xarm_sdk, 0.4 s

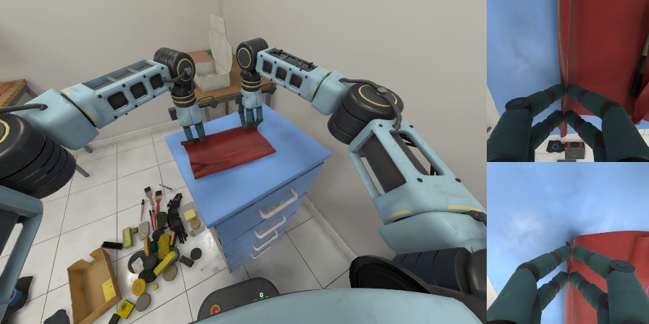R 612 -172 987, 2 1 -100, -98 -18 -2, 0, tips 19 -2 132, 19 13 131, -19 9 132, -19 -6 132. L 571 25 989, 2 0 -100, -98 -18 -2, 0, tips 19 6 132, 19 -9 132, -19 -12 131, -19 3 131. Base. Head -15 49. Camera 132 -21 1346, 63 -17 -75, -26 -97 0
right.set_servo_cartesian([611.5, -171.7, 987.3, -178.8, 0.2, -79.9])
right.set_gripper_position(0)
right.move_thumb(18.7, -2.3, 131.7)
right.move_index(18.6, 13.4, 131.5)
right.move_middle(-18.6, 8.7, 132.3)
right.move_ring(-18.6, -6.3, 132.5)
left.set_servo_cartesian([570.9, 25.3, 988.9, -178.7, -0.1, -79.7])
left.set_gripper_position(0)
left.move_thumb(18.6, 5.7, 131.8)
left.move_index(18.6, -9.4, 131.5)
left.move_middle(-18.6, -12.1, 131.0)
left.move_ring(-18.6, 2.7, 130.9)
base.move(0.0, 0.0, 0.0)
head.move(-14.9, 48.7)

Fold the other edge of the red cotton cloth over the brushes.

right.set_servo_cartesian([589.4, -175.8, 1007.9, -174.0, 0.1, -79.9])
right.move_thumb(18.7, 20.7, 116.7)
right.move_index(18.6, -21.2, 110.6)
right.move_middle(-18.6, -26.1, 108.4)
right.move_ring(-18.6, 29.4, 107.7)
left.set_servo_cartesian([549.5, 21.6, 1009.3, -174.1, 0.1, -79.7])
left.set_gripper_position(3)
left.move_thumb(18.5, -18.7, 116.9)
left.move_index(18.6, 24.5, 109.6)
left.move_middle(-18.6, 20.4, 110.3)
left.move_ring(-18.6, -26.9, 108.3)
base.move(0.0, 0.2, 0.0)
